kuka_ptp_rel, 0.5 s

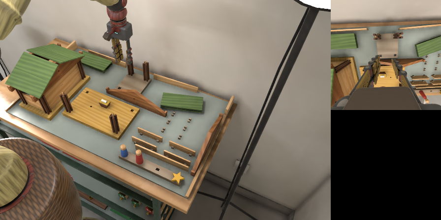R joints -19 36 23 72 -1 49 3, 685 219 201, 0 -1 -100, 27 -96 1, 38. Torso joints 376. Base. Camera 95 -572 1025, 47 43 -77, 68 -73 0

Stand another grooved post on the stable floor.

PTP_REL {A1 -1.65, A2 12.69, A3 -5.50, A4 -14.00, A5 0.08, A6 6.74, A7 1.53}
